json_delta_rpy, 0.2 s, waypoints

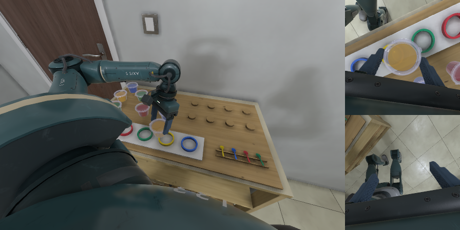R 282 -265 337, 0 0 -100, 0 -100 0, 110. L 283 327 107, -26 4 -96, 13 99 1, 76. Base. Head 45 43. Camera 88 59 464, 52 52 -68, 71 -71 0

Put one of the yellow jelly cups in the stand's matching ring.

{"right": {"position": {"x": -0.1, "y": 0.4, "z": 0.0}}, "left": {"position": {"x": 13.8, "y": -26.0, "z": -8.0}, "rotation": {"roll": -0.2, "pitch": 0.4, "yaw": 0.1}, "grip": 0.67}, "base": {"forward": 0.1, "left": 0.0, "turn_left": 0.0}}
